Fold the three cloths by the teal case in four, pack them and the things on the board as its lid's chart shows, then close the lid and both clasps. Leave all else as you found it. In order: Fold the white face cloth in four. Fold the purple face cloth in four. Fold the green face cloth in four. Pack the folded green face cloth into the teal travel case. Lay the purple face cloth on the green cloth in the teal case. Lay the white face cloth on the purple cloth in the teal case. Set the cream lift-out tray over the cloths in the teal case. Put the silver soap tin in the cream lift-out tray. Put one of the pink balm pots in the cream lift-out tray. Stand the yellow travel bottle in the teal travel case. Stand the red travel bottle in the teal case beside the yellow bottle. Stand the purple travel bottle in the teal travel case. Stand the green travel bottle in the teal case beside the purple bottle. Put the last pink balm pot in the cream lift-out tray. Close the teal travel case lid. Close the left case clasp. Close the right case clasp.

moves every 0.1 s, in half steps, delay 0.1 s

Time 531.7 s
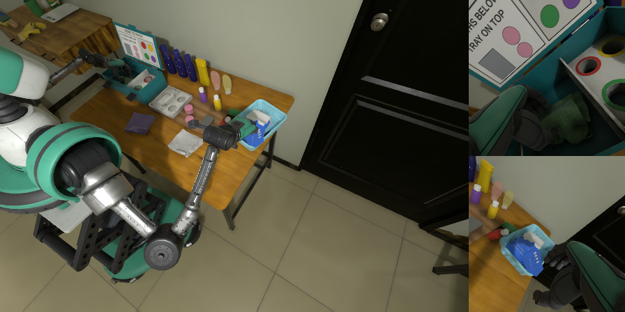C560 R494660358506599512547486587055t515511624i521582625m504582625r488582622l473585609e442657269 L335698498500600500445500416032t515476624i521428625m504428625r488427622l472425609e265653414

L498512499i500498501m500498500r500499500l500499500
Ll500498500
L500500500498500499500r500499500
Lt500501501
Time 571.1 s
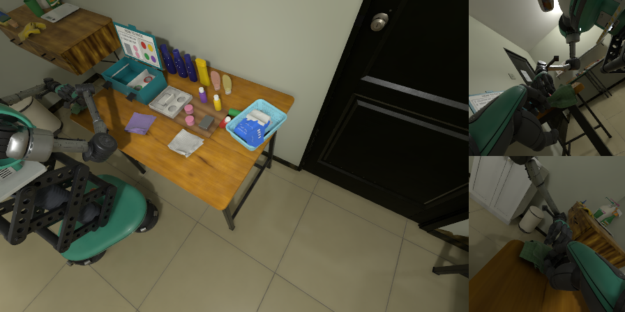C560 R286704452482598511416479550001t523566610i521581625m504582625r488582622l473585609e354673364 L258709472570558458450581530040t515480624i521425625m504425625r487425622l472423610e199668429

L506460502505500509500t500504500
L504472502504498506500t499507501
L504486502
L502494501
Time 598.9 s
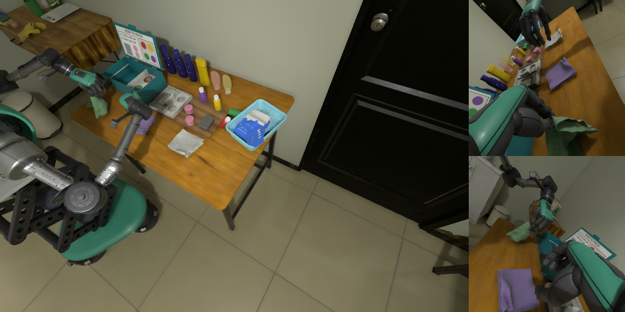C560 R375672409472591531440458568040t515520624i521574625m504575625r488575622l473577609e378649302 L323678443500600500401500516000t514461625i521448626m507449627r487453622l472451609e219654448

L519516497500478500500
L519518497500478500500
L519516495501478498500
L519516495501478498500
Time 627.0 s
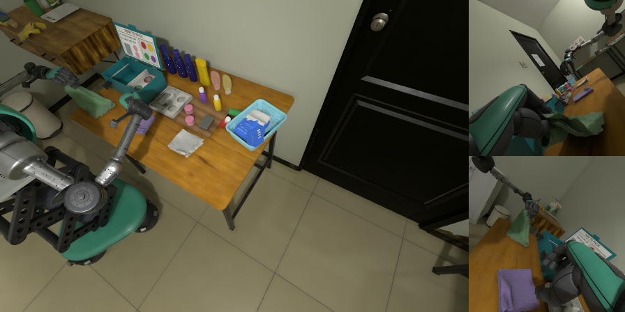C560 R375672409472591531440458568040t515520624i521574625m504575625r488575622l473577609e378649303 L283677465570569481433572518000t516462625i522449626m503454625r487453622l472452609e180663419

L530446491508494523500
L530446491506494522500
L530446491504492521500
L530444491503490519500
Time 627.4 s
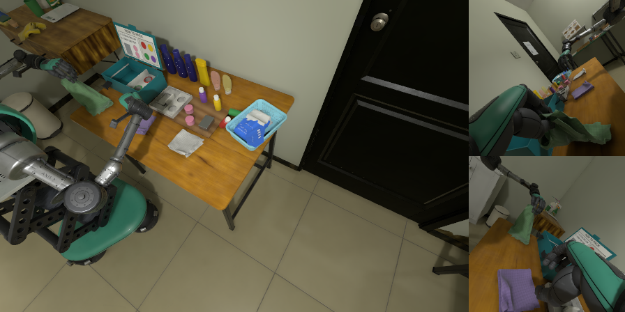C560 R375672409472591531440458568040t515520624i521574625m504575625r488575622l473577609e378649303 L289667464557581487422559519000t516462625i522449626m503454625r487453622l472452609e177653427

L533444490504488517500
L535444489504488517500
L535444489503488519500
L534446491501490518500
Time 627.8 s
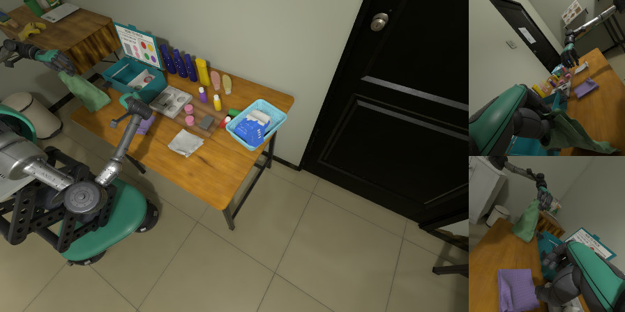C560 R375672409472591531440458568040t515520624i521574625m504575625r488575622l473577609e378649302 L295656462547588493413547514000t516462625i522449626m503454625r487453622l472452609e180646435

L534446491502488516500
L533444494501486513500
L529446497502484512500
L520466500501488507500
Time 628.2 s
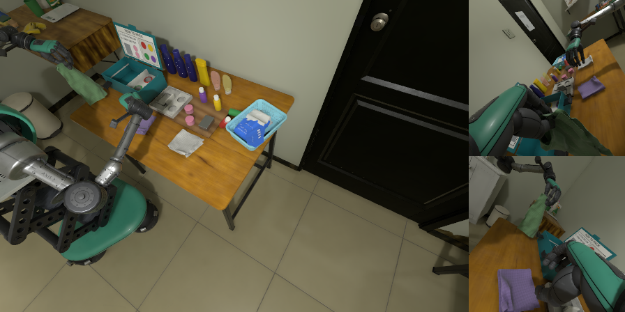C560 R375672409472591531440458568040t515520624i521574625m504575625r488575622l473577609e378649302 L303643460535594498407535506000t516462625i522449626m503454625r487453622l472452609e191641446

hold
hold
hold
L512474503497490501500
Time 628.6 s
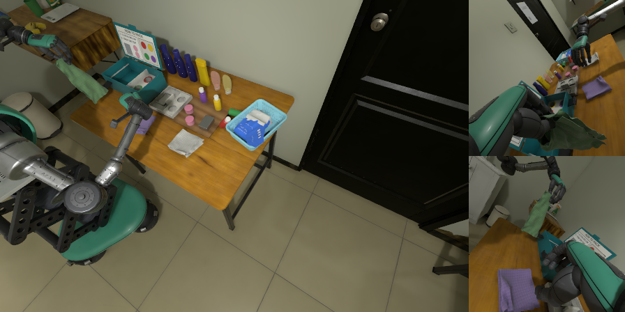C560 R375672409472591531440458568040t515520624i521574625m504575625r488575622l473577609e378649302 L304641460533595500406533503000t516462625i522449626m503454625r487453622l472452609e193641447

L525450506498482504500
L535438510498476506500
L535442515499474506500
L533448519499474506500
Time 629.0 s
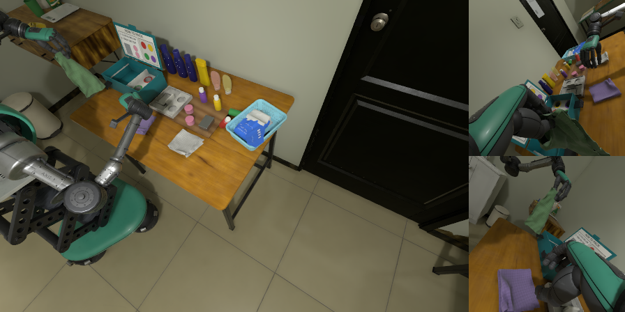C560 R375672409472591531440458568040t515520624i521574625m504575625r488575622l473577609e378649302 L309633461530595502405530492000t516462625i522449626m503454625r487453622l472452609e199638452

L530458521500474504500
L528468525500474504500
L528478527501474503500
L528482527500474500500e532478511
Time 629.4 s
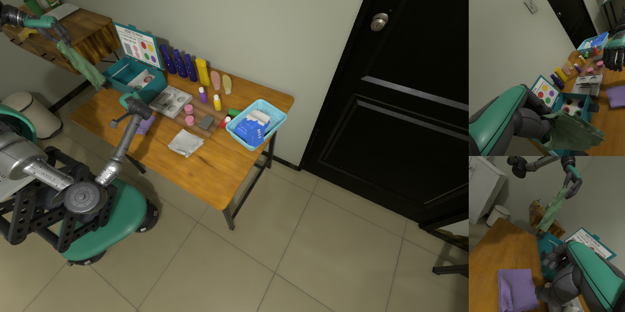C560 R375672409472591531440458568040t515520624i521574625m504575625r488575622l473577609e378649303 L315624466526596506407526474000t516462625i522449626m503454625r487453622l472452609e210633457

L526484531500474500500
L525486534500474500500
L526488535501474498500
L528490536503474499500
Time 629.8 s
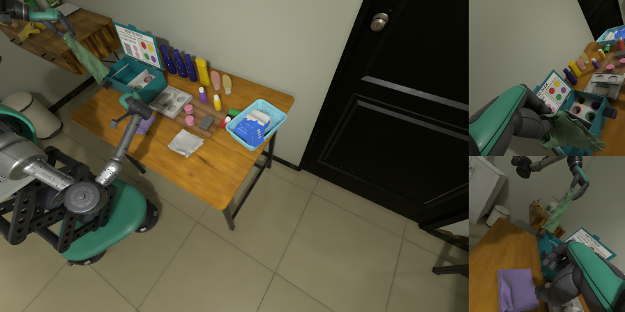C560 R375672409472591531440458568040t515520624i521574625m504575625r488575622l473577609e378650302 L321621473523597510413526457000t516462625i522449626m503454625r487453622l472452609e218629459

L527492538502474501500
L527494540500474500500
L529496540500474500500
L528500542500476500500
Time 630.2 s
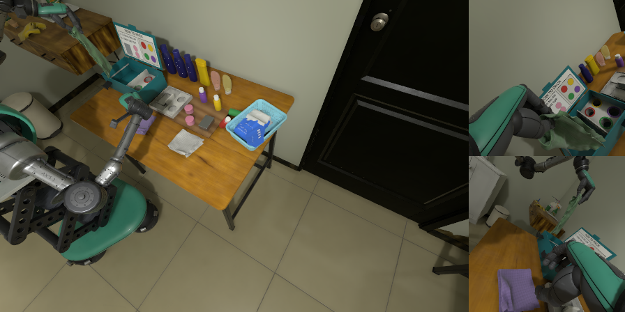C560 R375672409472591531440458568040t515520624i521574625m504575625r488575622l473577609e378650302 L326619481521597515423526442000t516462625i522449626m503454625r487453622l472452609e225626460

L529506545499476502500
L528512547498476504500
L530516547498478504500
L532522548499478502500
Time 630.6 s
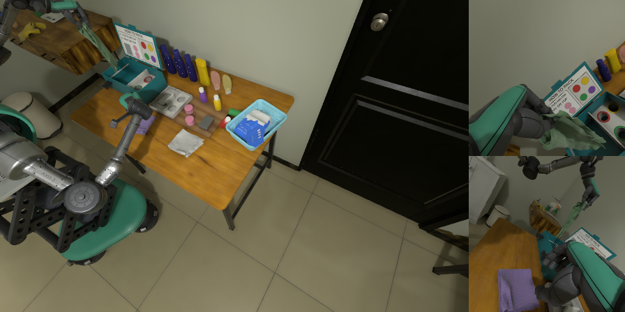C560 R375672409472591531440458568040t515520624i521574625m504575625r488575622l473577609e378650302 L332620490517597517434524429000t516462625i522449626m503454625r487453622l472452609e234623460

L532526548497478501500e540488493
L526524541497482501500
L517516531499488502500
L509510515
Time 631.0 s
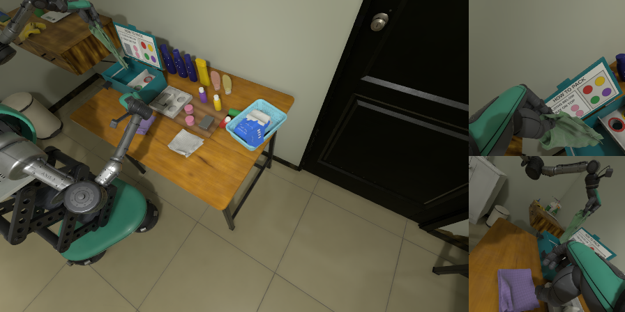C560 R376672409472591531440458568040t515520624i521574625m504575625r488575622l473577609e378649302 L339625500512598517445521419000t516462625i522449626m503454625r487453622l472452609e243621458

hold
L500498500
hold
hold
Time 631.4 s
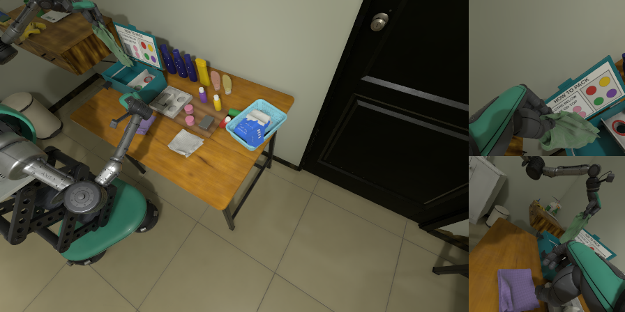C560 R375672409472591531440458568040t515520624i521574625m504575625r488575622l473577609e378649302 L340626502511598517446520418000t516462625i522449626m503454625r487453622l472452609e244620458

hold
hold
hold
hold
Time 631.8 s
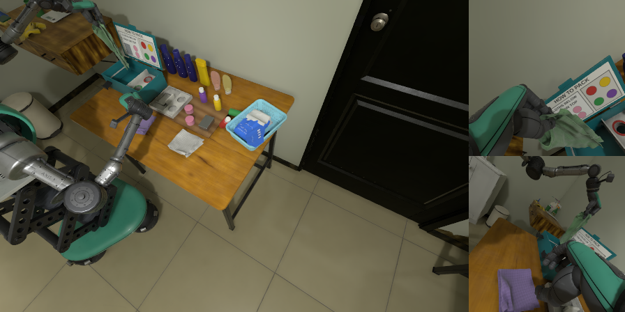C560 R375672409472591531440458568040t515520624i521574625m504575625r488575622l473577609e378649302 L340626502511598517446521418000t516462625i522449626m503454625r487453622l472452609e244620458

hold
hold
hold
hold
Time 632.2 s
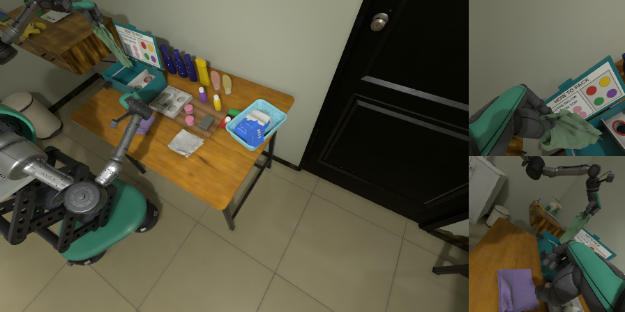C560 R375672409472591531440458568040t515520624i521574625m504575625r488575622l473577609e378649302 L340626502511598517446521418000t516462625i522449626m503454625r487453622l472452609e244620458

hold
hold
hold
hold
